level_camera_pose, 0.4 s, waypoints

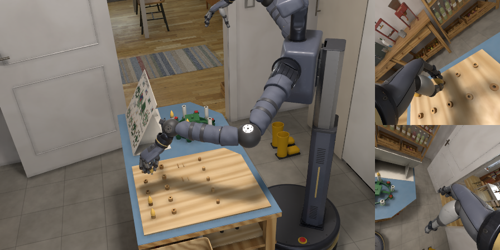R 104 680 2013, 0 100 0, -93 0 36, 96, tips 15 -12 123, 21 106 124, 4 106 125, -13 107 122, -28 104 102. L -238 1051 1314, -1 100 0, 96 1 27, 10, tips 15 -34 124, 24 -58 126, 6 -60 125, -10 -41 57, -22 -42 51. Base. Camera 1161, -4 54 84, 100 8 0
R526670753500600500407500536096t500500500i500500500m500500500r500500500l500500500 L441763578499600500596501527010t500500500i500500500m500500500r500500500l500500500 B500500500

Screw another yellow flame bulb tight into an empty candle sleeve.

L457754602500600500597500525000t502487496i499507498m500506498r500498499
